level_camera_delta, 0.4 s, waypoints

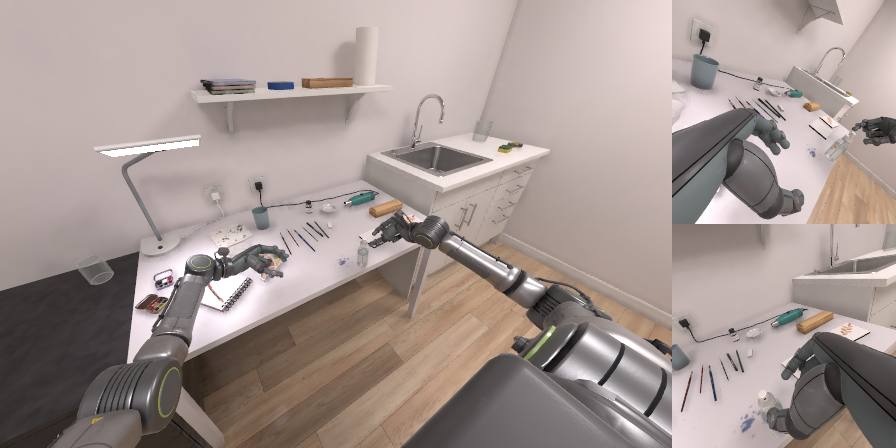R 144 533 692, -69 70 20, 28 0 96, 29, tips 18 23 148, 18 88 149, 8 51 86, -12 47 75, -26 47 67. L -191 572 588, 89 46 0, 0 0 -100, 64, tips 18 -15 148, 28 -97 149, 7 -97 149, -12 -48 78, -25 -47 71. Head -32 34. Camera 674, 0 56 83, 100 0 0

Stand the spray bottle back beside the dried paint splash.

R537462489500500500501t500499500i500500500m500501502r500501503l501500502 L500500500500500500501t500500500i500500500m500500500r500500500l500500501
